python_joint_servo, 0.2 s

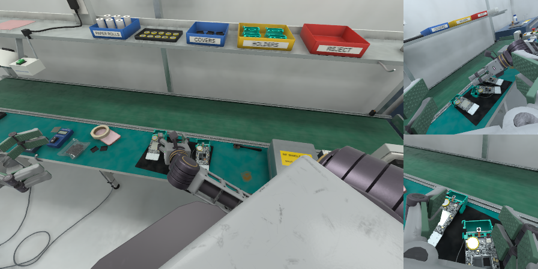R joints -12 18 -26 132 142 67 68, 523 -204 117, 88 -26 -41, -39 -88 -27, 78. L joints 18 33 -7 108 117 -79 119, 512 127 304, -3 -100 -8, -100 3 -2, 112. Torso joints 305. Camera 89 -45 639, 55 -39 -74, -57 -82 0
right.servo_j([-0.213, 0.309, -0.448, 2.296, 2.472, 1.168, 1.181])
right.gripper.move(0.078)
left.servo_j([0.312, 0.573, -0.115, 1.881, 2.044, -1.371, 2.079])
left.gripper.move(0.112)
torso.move(0.305)

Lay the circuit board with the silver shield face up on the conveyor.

right.servo_j([-0.049, 0.160, -0.505, 2.173, 2.473, 1.389, 1.095])
right.gripper.move(0.077)
left.servo_j([0.312, 0.573, -0.115, 1.881, 2.044, -1.371, 2.080])
